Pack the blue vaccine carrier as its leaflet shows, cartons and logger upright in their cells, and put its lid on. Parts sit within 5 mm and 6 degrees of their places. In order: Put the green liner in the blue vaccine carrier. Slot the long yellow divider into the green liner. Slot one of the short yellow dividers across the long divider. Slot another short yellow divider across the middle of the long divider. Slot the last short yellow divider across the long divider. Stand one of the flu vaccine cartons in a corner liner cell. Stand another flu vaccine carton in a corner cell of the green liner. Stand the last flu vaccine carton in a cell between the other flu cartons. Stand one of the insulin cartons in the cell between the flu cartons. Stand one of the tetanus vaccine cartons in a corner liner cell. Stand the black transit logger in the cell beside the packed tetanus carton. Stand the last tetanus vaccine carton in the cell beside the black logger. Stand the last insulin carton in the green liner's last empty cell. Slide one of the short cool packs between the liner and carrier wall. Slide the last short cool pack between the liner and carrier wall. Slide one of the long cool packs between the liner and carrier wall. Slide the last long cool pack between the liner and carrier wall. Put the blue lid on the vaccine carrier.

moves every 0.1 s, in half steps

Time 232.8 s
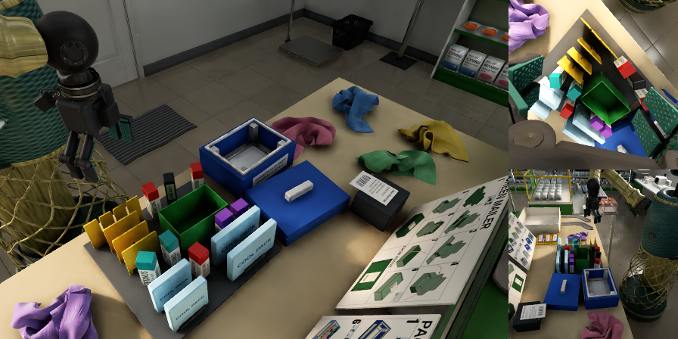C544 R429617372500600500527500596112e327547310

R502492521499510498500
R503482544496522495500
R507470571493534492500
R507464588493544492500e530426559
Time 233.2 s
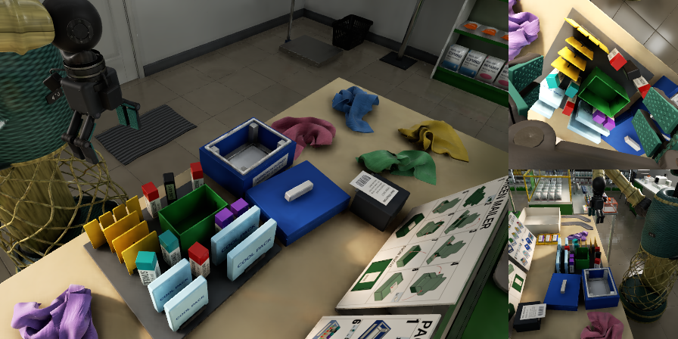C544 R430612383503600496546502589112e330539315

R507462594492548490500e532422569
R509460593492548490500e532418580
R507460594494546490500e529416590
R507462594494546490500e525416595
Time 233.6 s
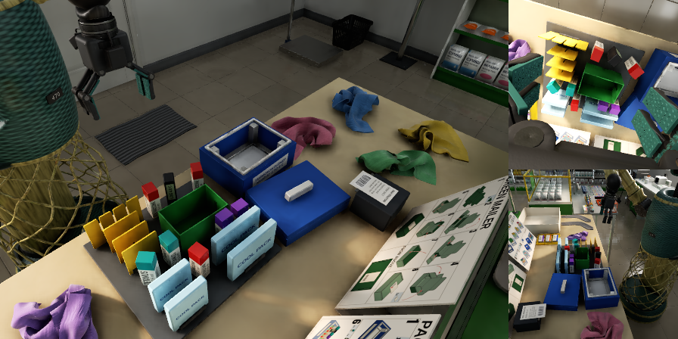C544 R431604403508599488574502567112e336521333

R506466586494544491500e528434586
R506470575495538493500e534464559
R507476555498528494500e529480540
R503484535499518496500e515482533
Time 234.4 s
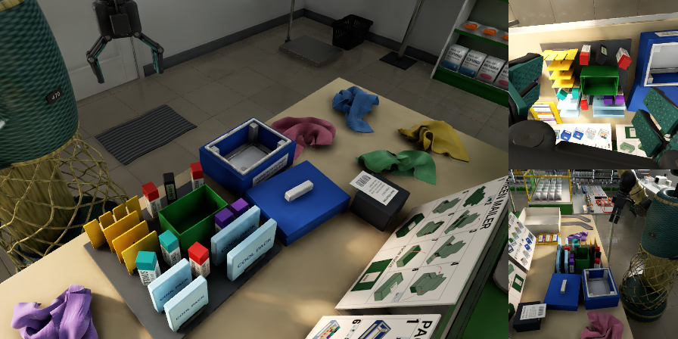C544 R433597419508598481590500543112e344509351

hold
hold
hold
R500500500
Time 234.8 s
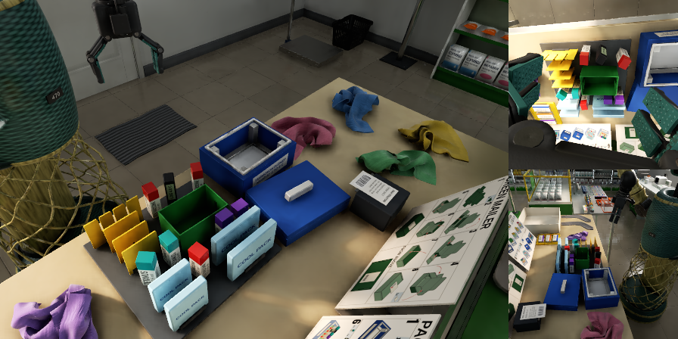C544 R433597419509598481590500543112e344509350

R504508494500490500492
R513524484501474502500
R525542471500458506500e526544453
R534554461501446508500e535558441
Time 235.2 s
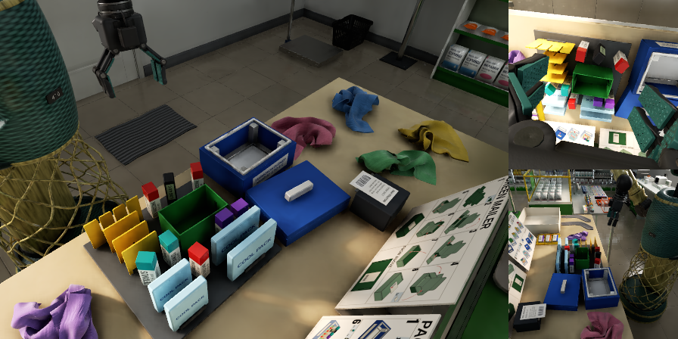C544 R437604414510598484578503563104e347514345

R538560455501440508500e535566437
R536560455500438506500e531568438
R535560458500438506500e529568443
R538560459503438507500e527566448
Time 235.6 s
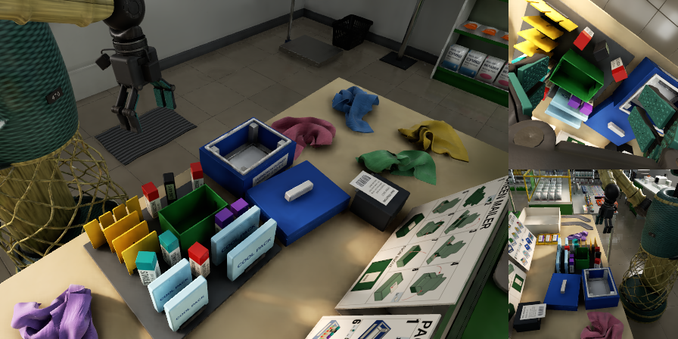C544 R444617404510599490541505591104e354528332

R537560457503440507500e525566454
R537560457500440506500e523566456
R535560458500438506500e524564463
R537560457500438506500e521562466
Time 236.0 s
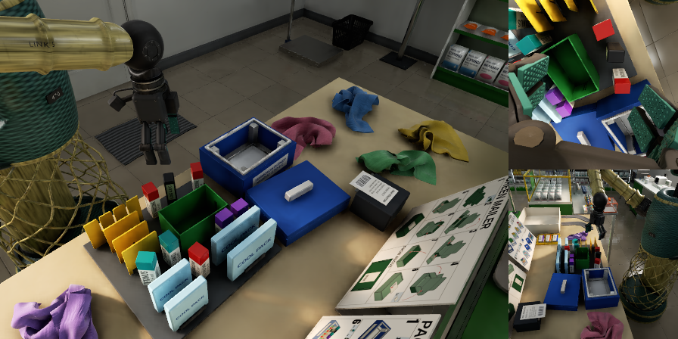C544 R452630395507600496496505600104e359543322

R536560455500438506500e522562470
R536560455501438508500
R535560458501440508500
R534558461500442506500
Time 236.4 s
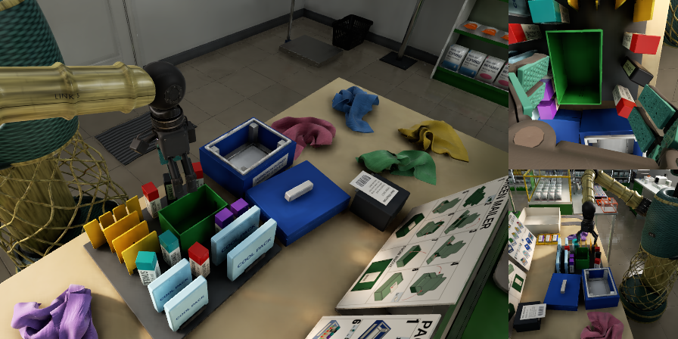C544 R460643385502600499452501587104e365555317

R530548467501448504500e520546486
R522536474501462504500e514538488
R512522482501478502500
R506508493500490500500
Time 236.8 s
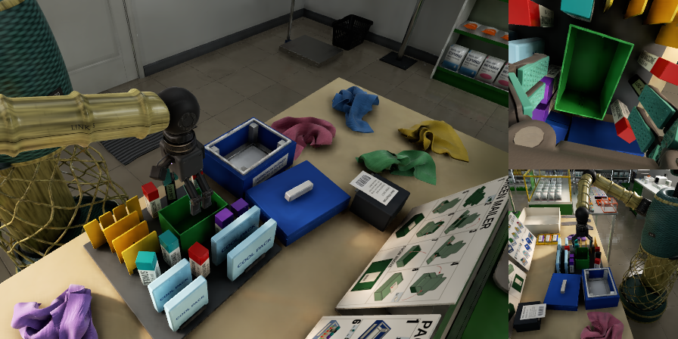C544 R464650380499600501432499573104e368563315

hold
hold
hold
hold
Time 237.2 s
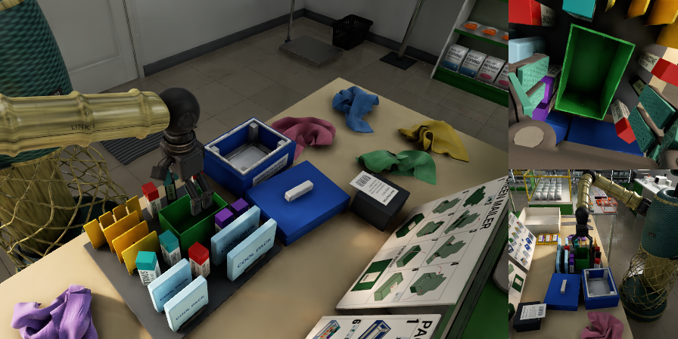C544 R465650380500600501431499572104e368563315

R498520501
R500542500
R500558500e514522497
R500560500e514526497
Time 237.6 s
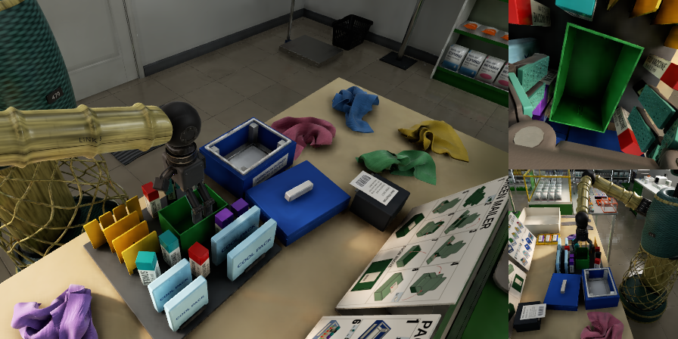C544 R465660380499600501431499573104e370565315

R497556499e512524497
R498544501e510518498
R501530502e508512499
R501516502e506510500
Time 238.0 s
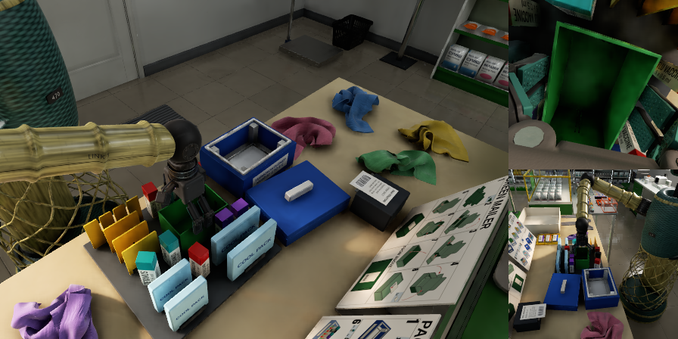C544 R465668380499600501431499573104e373570314

R500506500
hold
hold
R501498502500500500483
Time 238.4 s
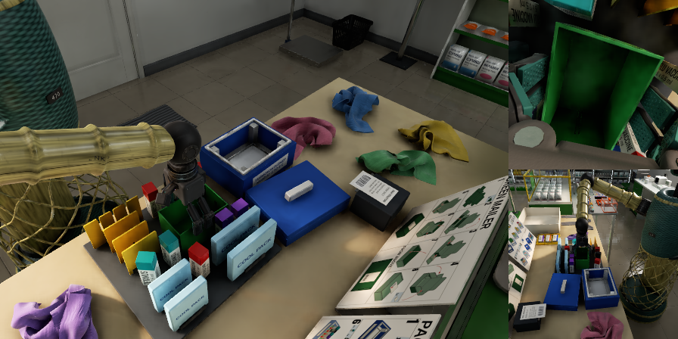C544 R464669379500600501431499573104e373570314

hold
hold
hold
R499498503
R499484503
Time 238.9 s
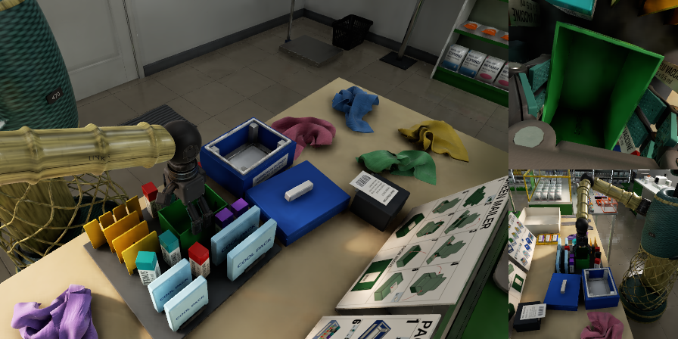C544 R464669380500600501431499573094e373570314

R500464500500500500504
R500436500
R500416500e479470502
R501404502e477468503
